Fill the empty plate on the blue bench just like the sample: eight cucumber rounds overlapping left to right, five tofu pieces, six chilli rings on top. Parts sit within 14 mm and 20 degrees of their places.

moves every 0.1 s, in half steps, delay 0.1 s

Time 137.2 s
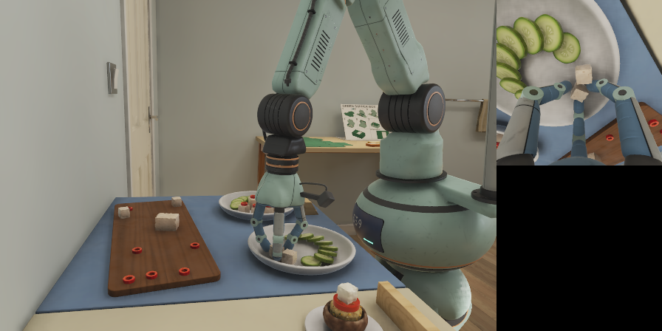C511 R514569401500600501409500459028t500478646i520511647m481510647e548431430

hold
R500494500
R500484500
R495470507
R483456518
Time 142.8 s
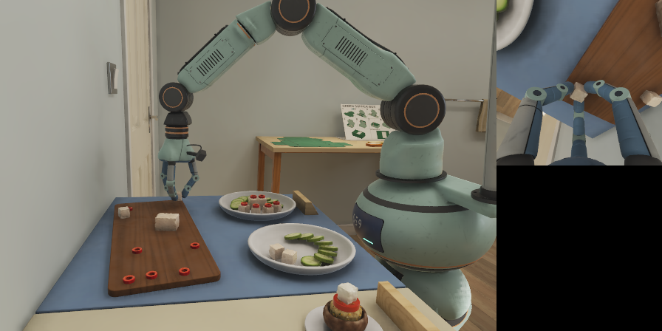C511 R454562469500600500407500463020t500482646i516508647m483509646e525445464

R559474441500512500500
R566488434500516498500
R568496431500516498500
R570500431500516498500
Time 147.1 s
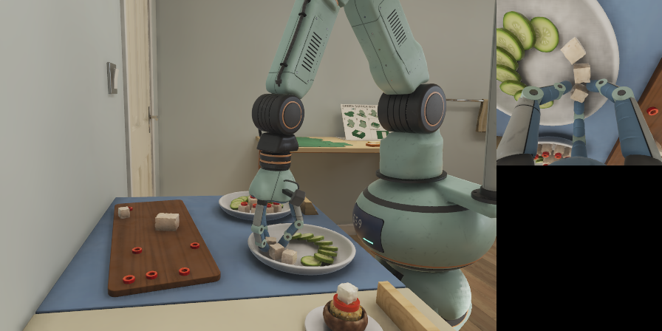C511 R512569409500600500401500512030t500478646i520511647m480511647e547430434

R500494500
R500482500
R493468504
R478458511
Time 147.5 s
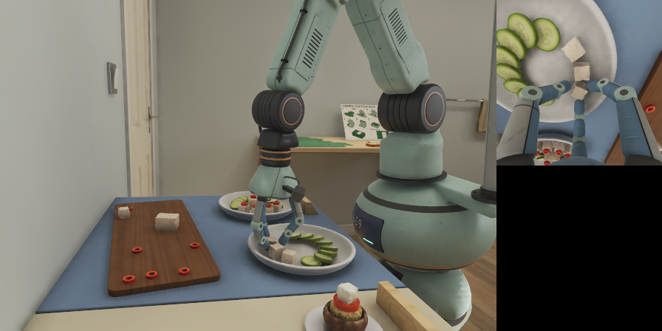C511 R511565409500600500401499512030t500477646i521511646m480512647e549428435

R453460520500496500500
R428472529500490500500
R413486536500484500500
R408496539500478500500
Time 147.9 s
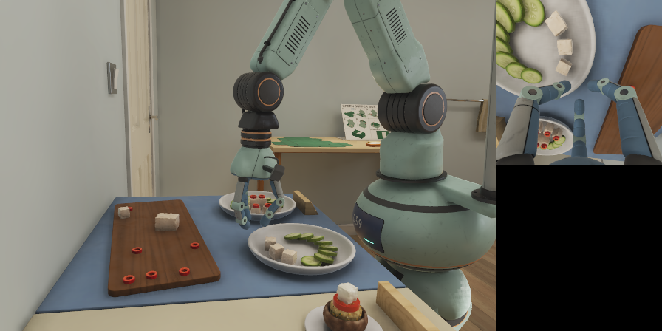C511 R500559414500600500400500507030t500477646i521511646m480512647e548427439

R408498539500476500500
R408500539502476500500
R408500539502474502500
R408500539500474502500
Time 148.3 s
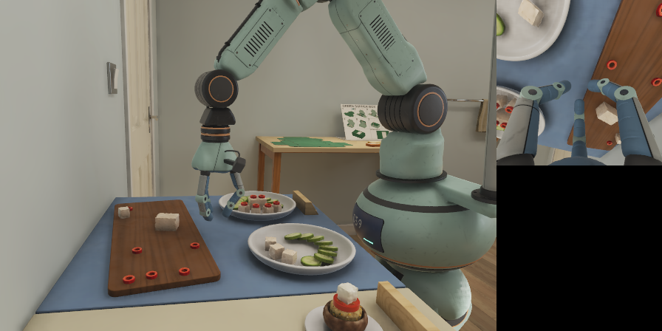C511 R480559423501600500401501489030t500477646i521511646m480512647e539433443

R408498539500476502500
R406500539500476502500
R408500539500476502500
R408500539500476502500
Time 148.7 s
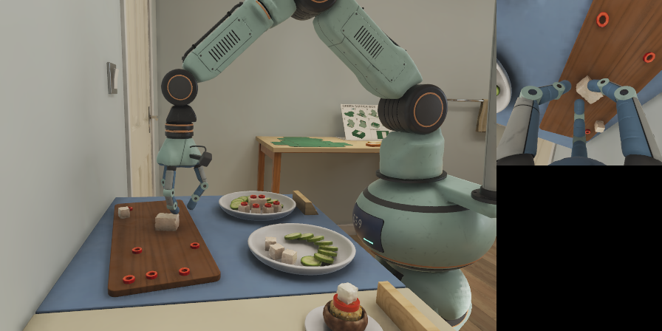C511 R460559432500600500404500471030t500477646i521511646m480512647e529442446

R408500537500476502500
R406500537500474500500
R411500536500474500500
R417502535500476502500
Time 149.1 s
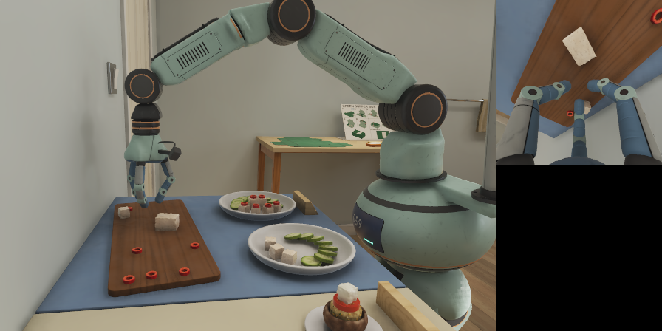C511 R438559441501600500413501452030t500477646i521511646m480512647e516460451

R432502528501476504500
R453504520500476502500
R470506512500478502500
R483506506500482502500
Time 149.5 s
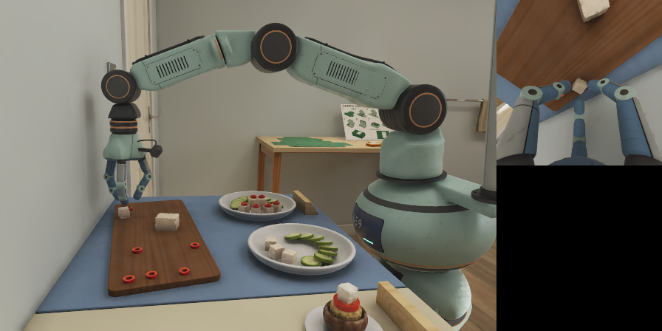C511 R427560446501600500422501437030t500477646i521511646m480512647e510473453

R492504502500488502500
R498504500
R500502500500498500500
hold
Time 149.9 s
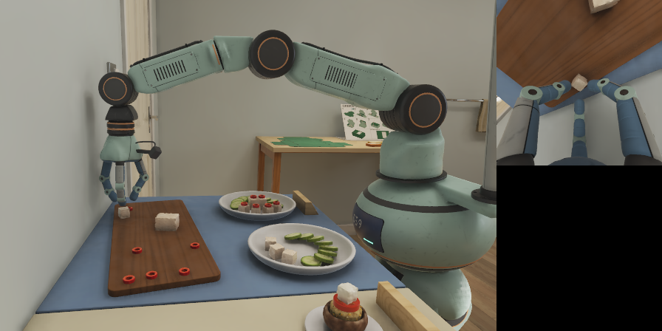C511 R426560446500600501426500433030t500477646i521511646m480512647e510475454

hold
R500512498t500496500i503502500m496502500
R500522498
R500526500t500496500i503502500
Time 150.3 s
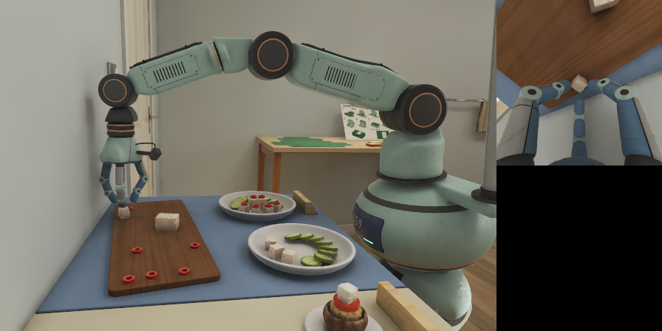C511 R426562446500600501426500433033t500475646i522512646m479513647e510475454

R500522500
R500520500
R500516500
R500512500
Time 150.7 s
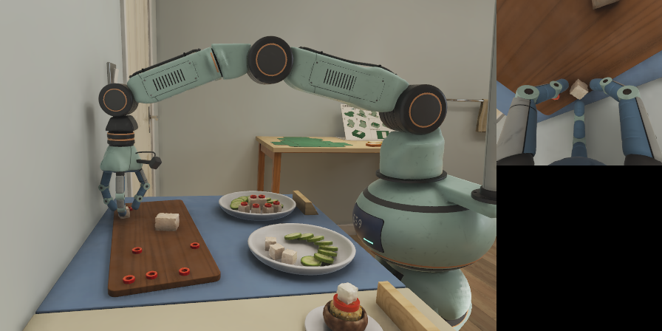C511 R426567446500600501426500433039t500472646i524513646m476514647e509478453

R500508500
hold
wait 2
Rt500505500i496498500m504497500
hold
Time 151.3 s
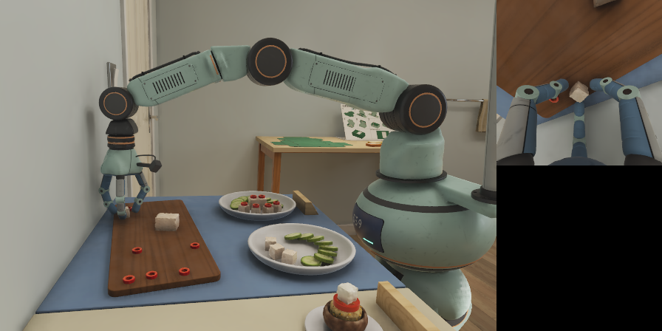C511 R426568446500600501426500433039t500472646i524513646m476514647e509479453

Ri496498500m504497500
Rt500505500i496498500m505498500
Ri496498500m505498500
Rt500504500i496498500m505498500
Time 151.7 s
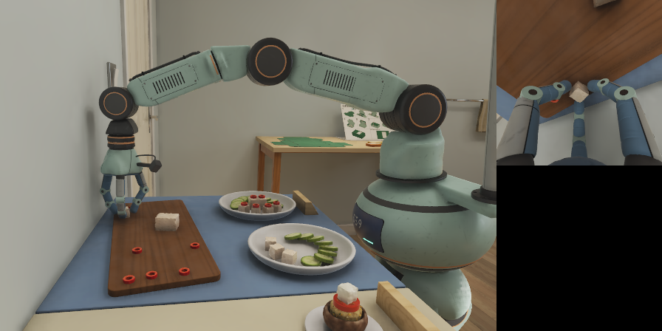C511 R426568446500600501426500433029t500478646i520511646m481511647e509479453

Rt500505500i496498500m505497500
Rt500501500i499500500m501499500
Rt500502499i497498498m503498498
hold
R500496500
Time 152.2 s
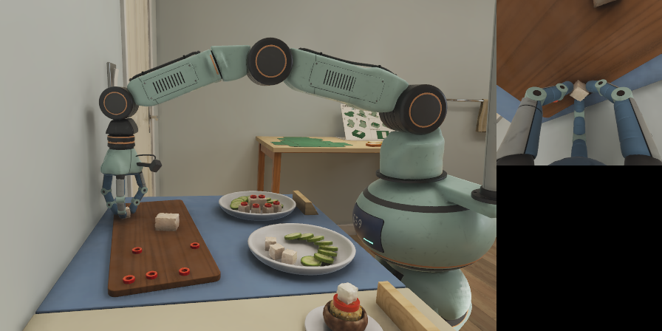C511 R426568446500600501426500433023t500481647i518510647m483510647e509479453

R500488500i498499499
R504474499
R509462496
R527458491
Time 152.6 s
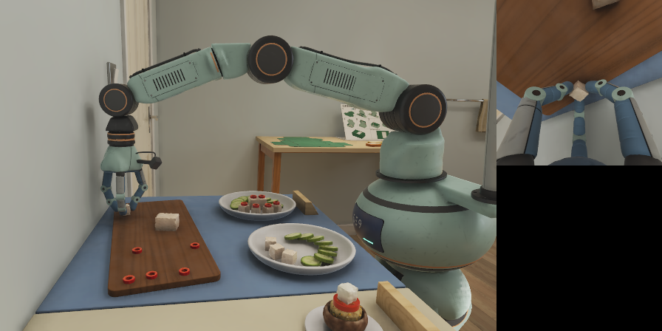C511 R426565446500600501426500433022t500481647i517510646m484509647e509477453

R556464483500496500500
R583472475500494500500
R598486470500492500500
R603496467500492498500
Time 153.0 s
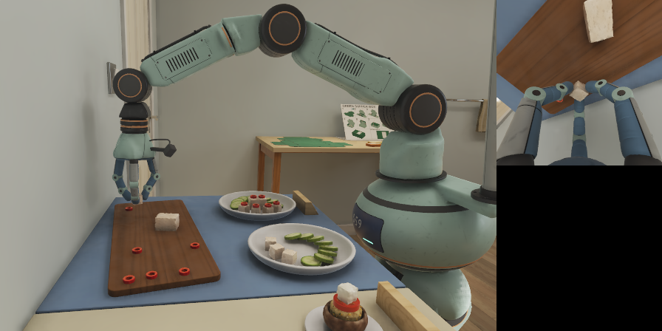C511 R440557442499600500428500430022t500481646i517510646m484509646e520454451

R605502466500492498500
R607502466500490498500
R608500468502490498500
R607500466502490498500
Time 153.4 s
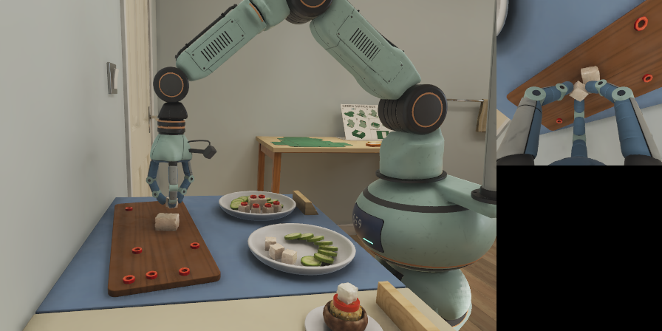C511 R459557435499600500433499426022t500481646i517510646m484509646e529442449

R607502466500490498500
R605502466500492498500
R606500468500492498500
R605500466500492498500
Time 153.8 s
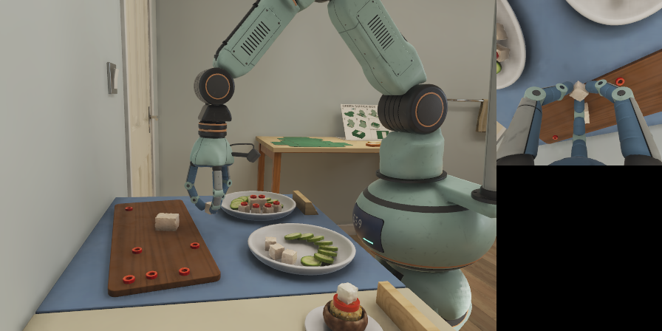C511 R482557427499600501438500422022t500481646i517510646m484509646e540431446

R607502466500490498500
R598504470500490498500
R586508472500492498500
R567512478500492498500
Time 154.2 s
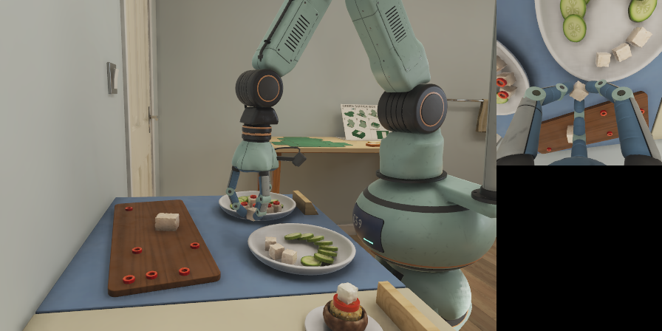C511 R505558420499600500444500417022t500481646i517510646m484509646e551424443

R542516487500492498500
R523516493
R507510496
R500506500
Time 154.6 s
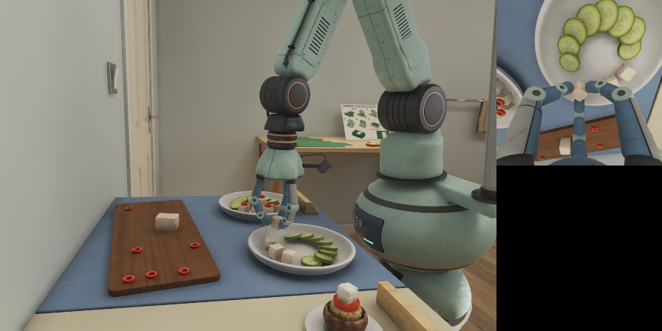C511 R515560417499600500448500415022t500481646i517510646m484509646e554423441

R498502500
hold
hold
R498510498500498500500
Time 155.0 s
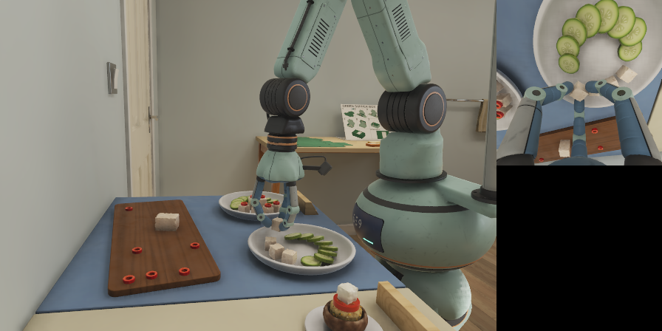C511 R515561417500600500448500415022t500481646i517510646m484509646e553423441

R496520499
R496526499
R498524500
R500520500
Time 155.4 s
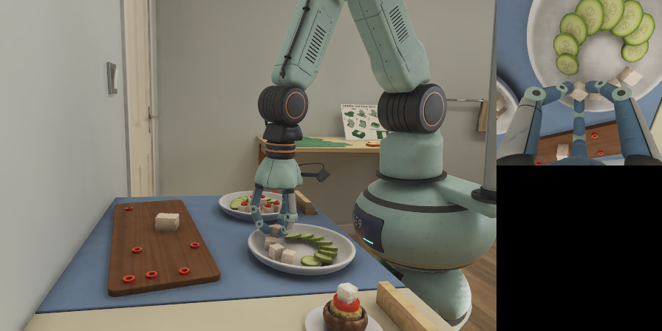C511 R515565416500600500449500414022t500481646i517510646m484509646e551425439

R498514500
R500512500
R500508500
hold
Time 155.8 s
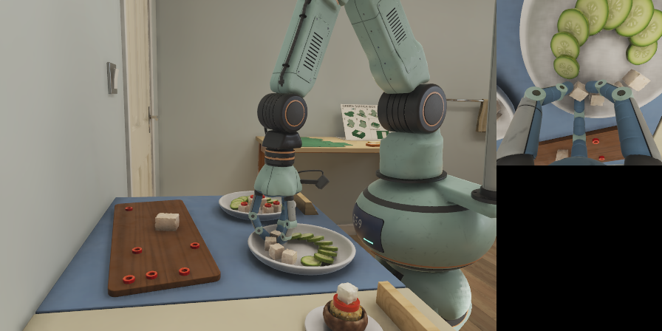C511 R515569416500600500449500414022t500481646i517510646m484509646e548428438

hold
Rm501499499
Rt500501500i499500500m501500500
Rt500499500i501501500m499501500
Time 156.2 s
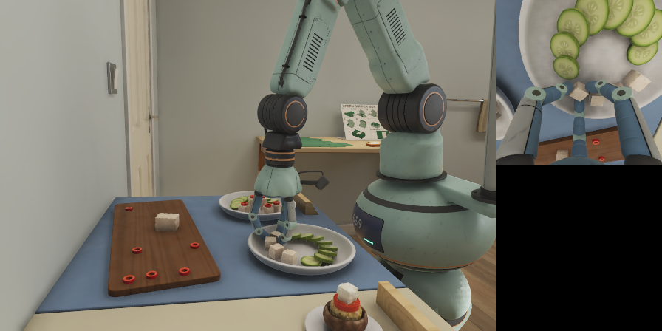C511 R515569416500600500449500414022t500481646i517510646m484509646e548428438

Rt500496500i503502500m497502500
hold
Ri502501500
R500498500m498501500
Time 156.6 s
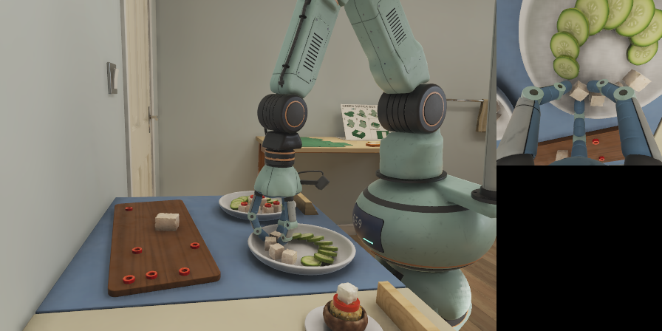C511 R515569416500600500449500414028t500478647i520511646m481511646e548428438

R500488500t500499500
R498476500
R485464505
R465456509
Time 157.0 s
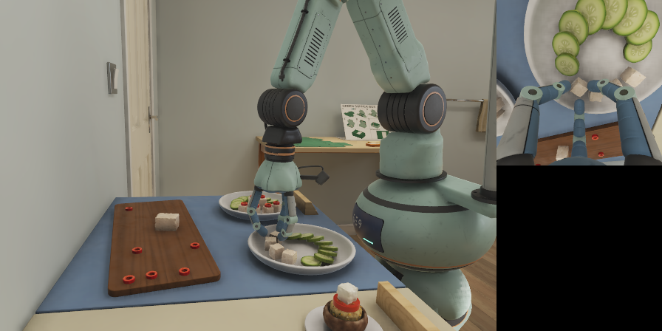C511 R514565417500600500449500414030t500477647i520511646m480512646e549426439

R435462513
R412478518
R398492523
R398498523500502500500
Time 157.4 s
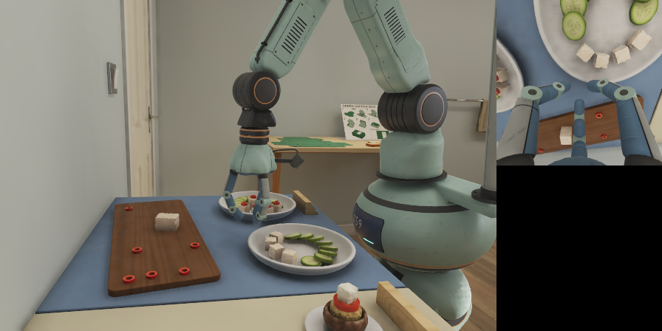C511 R496558421500600500449500414030t500477647i520511646m480512646e546427443

R398500523
R398500523500502502500
R398500521500502502500
R398500521500502502500
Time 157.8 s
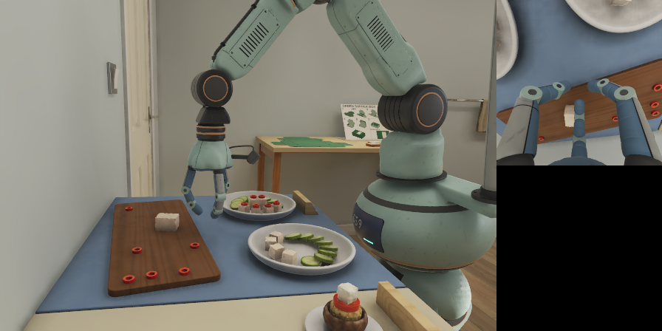C511 R477558425500600500447500415030t500477647i520511646m480512646e538434444

R408502521
R418504519500502502500
R441506512
R461508508
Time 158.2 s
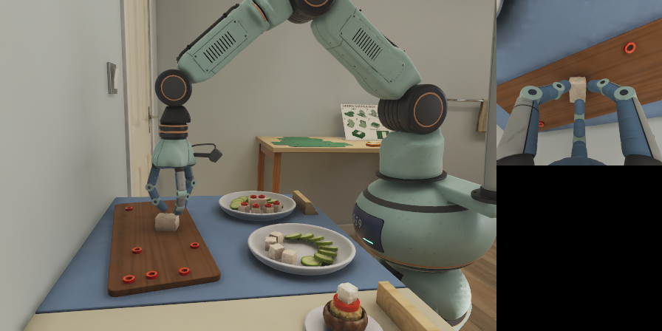C511 R458559429500600500446500416030t500477647i520511646m480512646e528444446

R482506504
R494504501
hold
hold
hold
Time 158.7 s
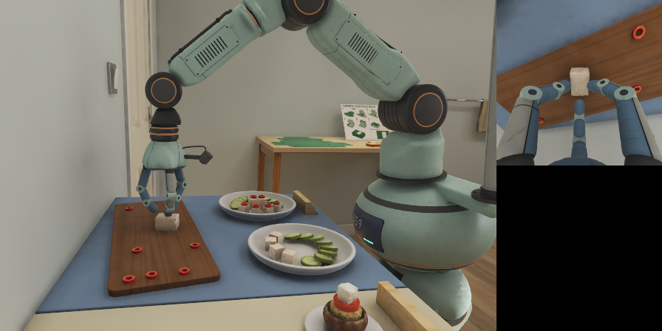C511 R454560430500600500446500416030t500477647i520511646m480512646e525448446

Rt500488500i511506500m489506500
hold
hold
Ri504503500
hold
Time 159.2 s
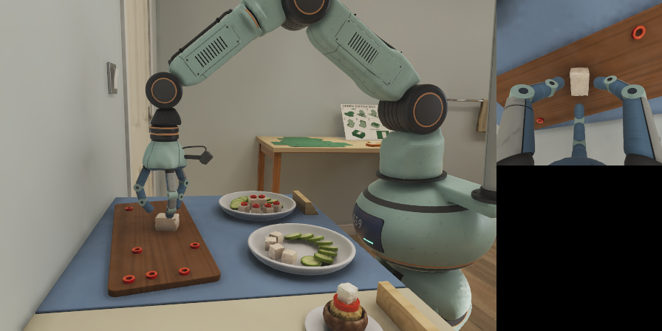C511 R454560430500600500446500416055t500465647i530518646m469518646e525448446

hold
R500508498
R500518498
R500524498
R500522500
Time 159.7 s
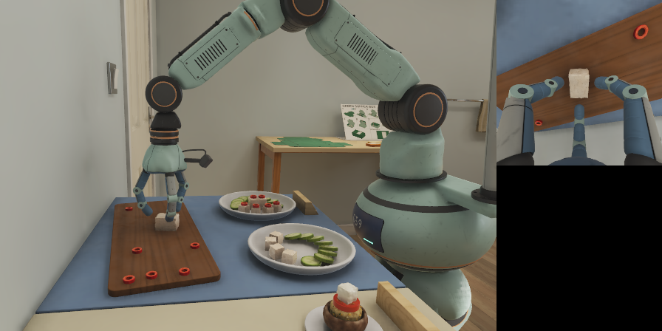C511 R454563430500600500446500416055t500465647i530518646m469518646e524449446

R500516500
R500510500
R500506500
hold
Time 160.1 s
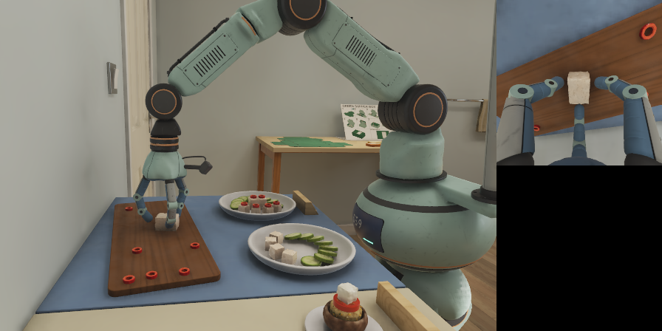C511 R454566430500600500446500416055t500465647i530518646m469518646e523450445

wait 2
Rt500505500i496498500m504498500
hold
Rt500505500i496498500m504498500
Rt500505500i496498500m504497500
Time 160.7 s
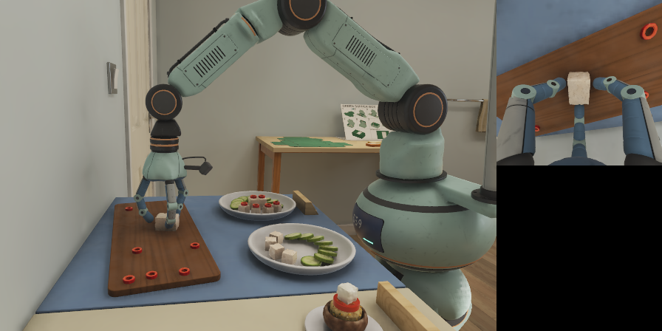C511 R454566430500600500446500416048t500469647i527516646m472516646e523451445

Rt500505500i496498500m504497500
Rt500505500i496498500m504497500
Rt500505500i496497500m504498500
Rt500505500i496497500m504498500
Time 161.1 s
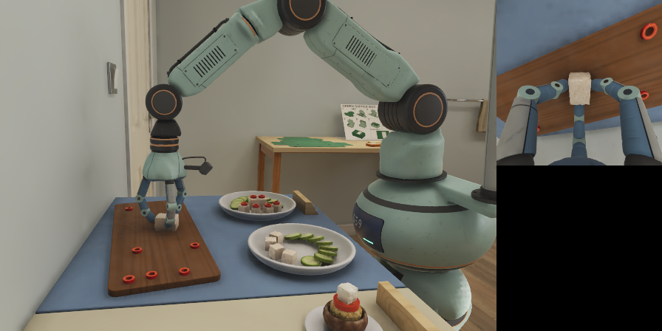C511 R454566430500600500446500416038t500474647i523514646m476513646e523451445

Rt500499500i501500500m504498500
Rt500502499i498498499m502499499
Rt500503499i497498499m502499499
Rm502499499
R500496500
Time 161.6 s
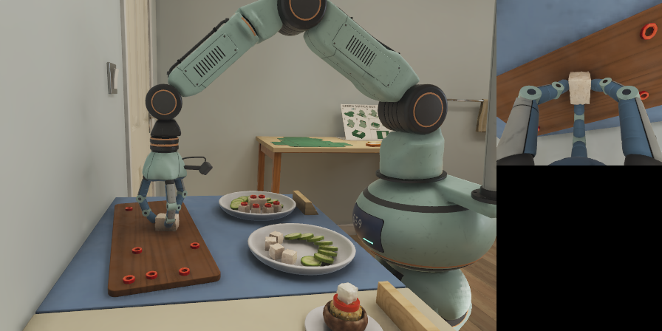C511 R454566430500600500446500416034t500476647i523514647m478512646e523451445

R500486500
R504474499
R510462498
R521458494500494500500
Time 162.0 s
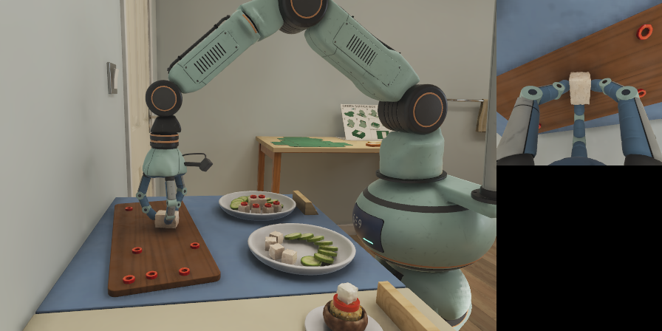C511 R455563430500600500446500416034t500476647i522514647m478513646e524449446

R534466489500484500500
R544476485500472500500
R550486484502466498500
R552494483502462498500
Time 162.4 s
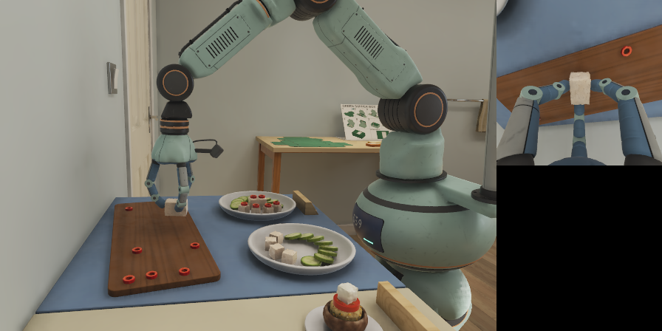C511 R461556428499600500456500410033t500477647i522513647m478513646e530441445

R554498483500460500500
R554500483500462500500
R554500483500462500500
R554500483500462498500
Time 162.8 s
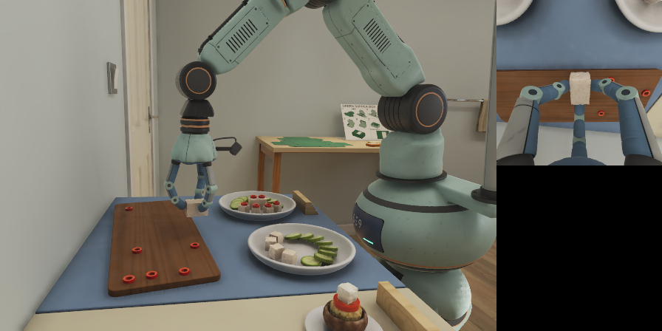C511 R473555424499600500483500401033t500477647i522513647m478513646e536435444

R554500483500462498500
R554500483500462500500
R552500483500462500500
R554500483500462498500
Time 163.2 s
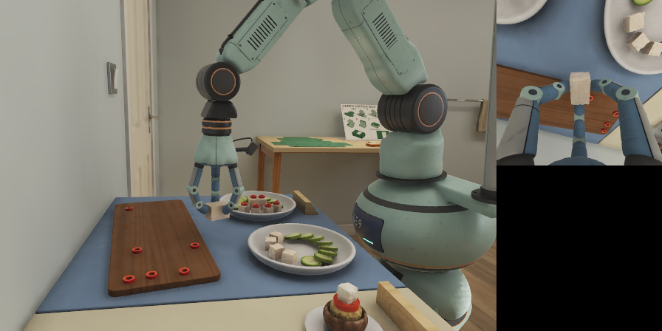C511 R484555420499600500512500401033t500477647i522513647m478512646e542430443

R552500483500462498500
R554500483502460500500
R554500483502462500500
R554500483500462500500
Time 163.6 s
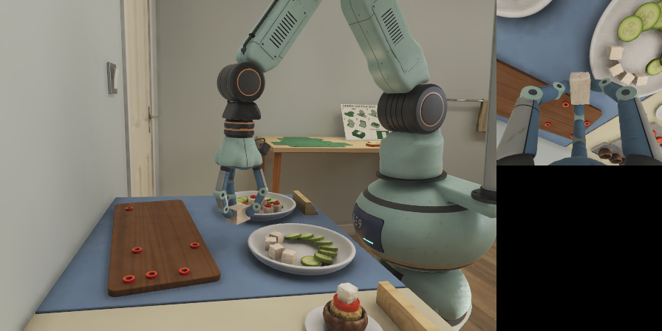C511 R495555416500600500540501408033t500477647i522513647m478512646e548427442

R552500483500462500500
R554500485500462498500
R552500483500462498500
R552500483500462500500
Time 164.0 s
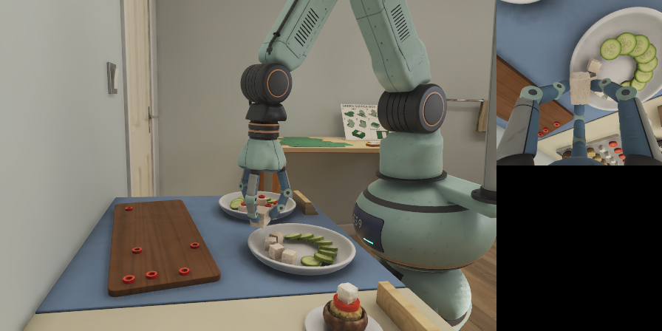C511 R507555413500600501564501424033t500477647i522513647m478512646e553423441

R552502483500462500500
R554504483500462498500
R554508483500460498500
R544512487500466500500
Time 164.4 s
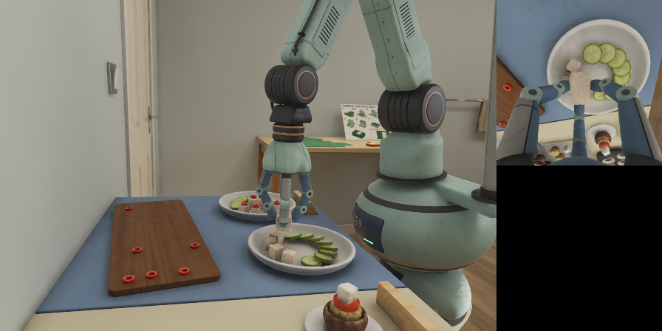C511 R519556409500600500584500445033t500477647i522513647m478512646e558421439

R531516490500472500500
R519516494500482498500
R508510498500492498500
R502504500500498500500
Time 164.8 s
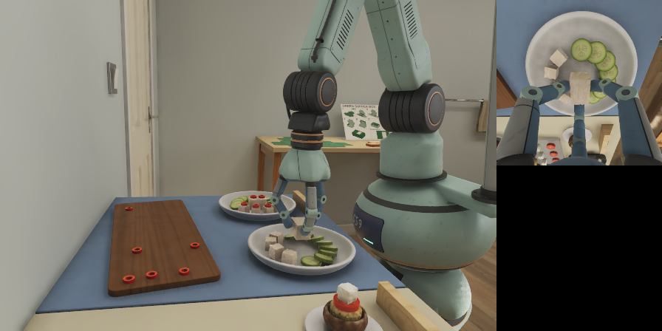C511 R526559406500600501593500464033t500477647i522513647m478512646e559421437

hold
hold
hold
R500510498
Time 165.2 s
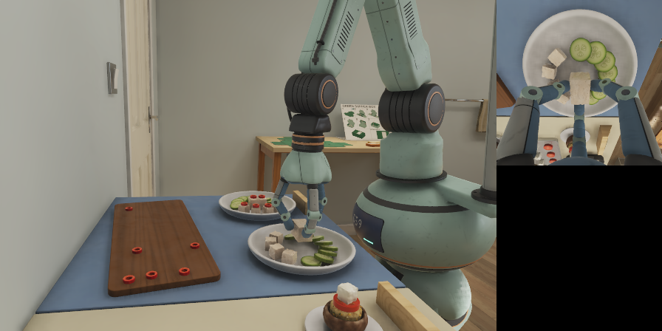C511 R526559406500600501594500465033t500477647i522513647m478512646e559421437

R500520498
R500524498
R500522498
R500520500
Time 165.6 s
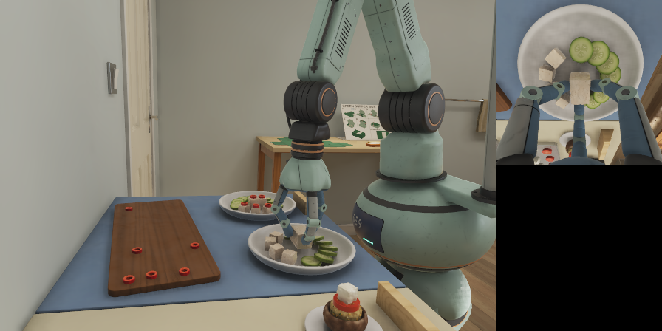C511 R526563406500600501594500465033t500477647i522513647m478512646e557423435

R500516500
R500510500
R500506500
hold
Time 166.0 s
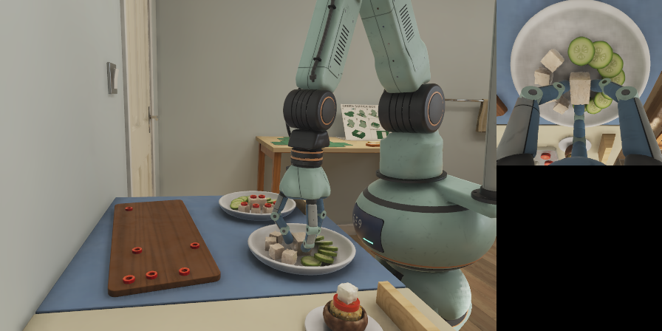C511 R526566406500600501594500465033t500477647i522513647m478512646e554425433

R500502500
hold
hold
Rt500501499i498499499
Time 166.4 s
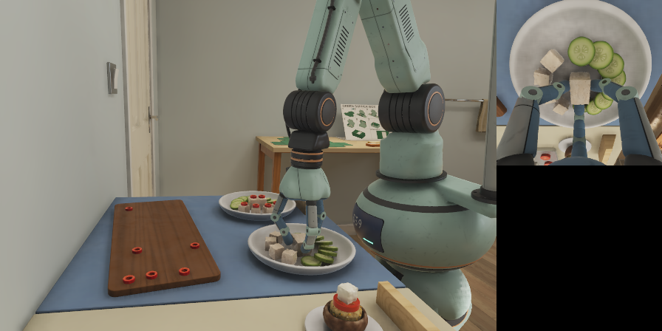C511 R526567406500600500594500465033t500477647i522513647m478512646e554426433

Rt500501500i499500500m501500500
Rt500499500i501501500m499501500
Rt500497500i503502500m497502500
Rt500495500i505503500m495503500
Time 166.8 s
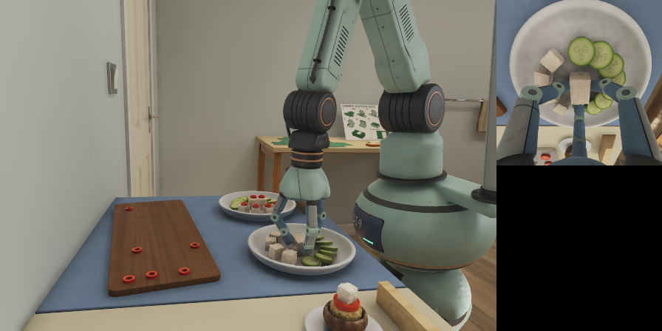C511 R526567406500600500594500465035t500476647i523514647m478513647e554426433

Rt500493500i505503500
Ri503501500
Rm498501500
R500498500
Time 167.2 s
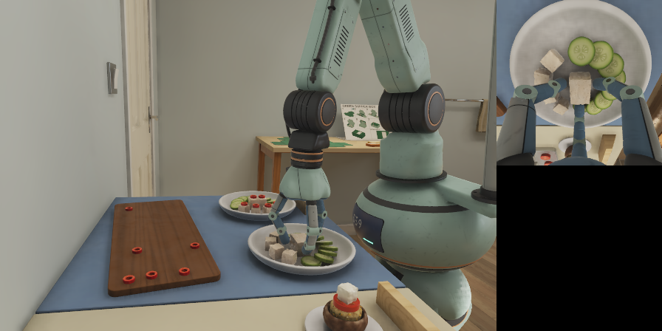C511 R526567406500600500594500465046t500469647i527516647m474516647e554426433

R500490500
R500482500
R498470498
R491464496
